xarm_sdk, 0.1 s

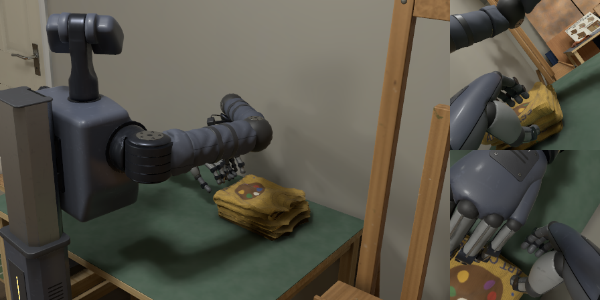R 564 -34 88, 5 -61 -79, -7 79 -61, 48, tips 15 15 124, 21 78 125, 4 78 125, -13 78 122, -28 80 109. L 454 -47 88, 6 -70 -71, -7 71 -70, 47, tips 15 -16 124, 21 -78 125, 4 -78 126, -12 -78 121, -28 -80 109. Base. Camera -672 -1185 858, 66 64 -38, 70 -71 3
right.set_servo_cartesian([563.9, -34.4, 87.8, -142.3, -0.1, -175.0])
right.set_gripper_position(421)
right.move_thumb(15.2, 15.4, 124.2)
right.move_index(20.7, 77.9, 125.4)
right.move_middle(4.3, 78.1, 125.1)
right.move_ring(-12.8, 78.0, 122.0)
right.move_little(-27.7, 80.5, 109.5)
left.set_servo_cartesian([453.7, -46.9, 87.7, -135.2, -0.3, -174.8])
left.set_gripper_position(418)
left.move_thumb(14.9, -16.0, 124.3)
left.move_index(21.2, -78.2, 125.3)
left.move_middle(4.3, -78.1, 125.7)
left.move_ring(-12.2, -78.2, 121.2)
left.move_little(-27.6, -80.3, 108.9)
base.move(0.0, 0.0, 0.0)

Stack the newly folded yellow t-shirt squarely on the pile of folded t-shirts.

right.set_servo_cartesian([563.6, -30.3, 95.3, -144.1, -0.2, -175.0])
right.set_gripper_position(419)
right.move_thumb(15.1, 14.8, 124.4)
right.move_index(20.7, 77.7, 125.4)
right.move_middle(4.4, 78.6, 125.1)
right.move_ring(-12.8, 78.1, 121.9)
right.move_little(-27.6, 80.5, 109.5)
left.set_servo_cartesian([453.0, -41.5, 94.1, -137.0, -0.3, -174.8])
left.set_gripper_position(416)
left.move_thumb(14.8, -16.1, 124.3)
left.move_index(21.2, -78.5, 125.4)
left.move_middle(4.0, -78.5, 125.1)
left.move_ring(-12.3, -77.9, 121.4)
left.move_little(-27.4, -80.3, 109.3)
